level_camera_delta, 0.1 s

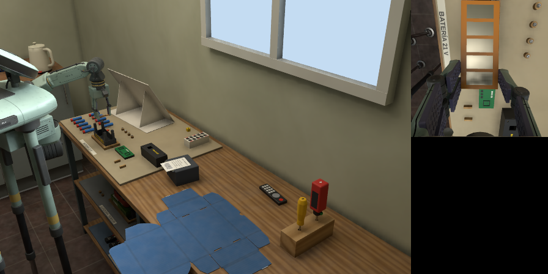R -533 795 1850, 0 100 0, 81 0 59, 51. Base. Camera 980, -1 45 89, 100 3 0

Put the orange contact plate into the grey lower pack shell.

R501505499500500500492 B500500500
